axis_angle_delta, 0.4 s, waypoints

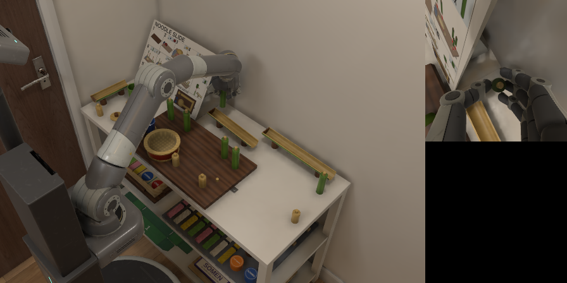R 820 206 122, 32 39 -86, 84 -53 8, 22, tips 0 -21 174, 30 16 176, 0 25 178, -30 16 176. Base. Camera -287 -853 1371, 49 50 -71, 71 -70 0

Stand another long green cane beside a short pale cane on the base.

position: 0.0 0.0 1.2; rotation: 0.01 1.00 0.03 0.1; gripper: 0.7; thumb: 0.0 0.5 0.0; index: 0.0 0.1 0.0; middle: 0.0 -1.0 -0.2; ring: 0.0 0.1 0.1
base: 0.0 0.0 0.0
